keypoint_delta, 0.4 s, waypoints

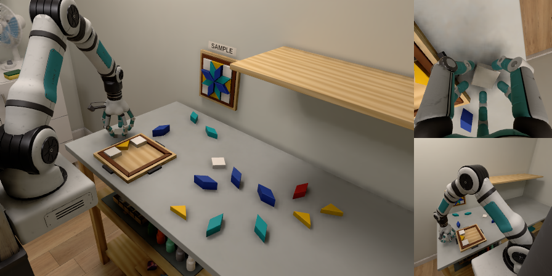R -356 689 1165, 0 100 0, 49 0 87, 64, tips 0 -39 147, 38 -12 147, 23 32 147, -24 33 147, -38 -12 147. Base. Camera 722, 2 52 85, 100 -4 0

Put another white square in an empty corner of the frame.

R499510500503500504499500496t500500500i499500500r501499500l500500500
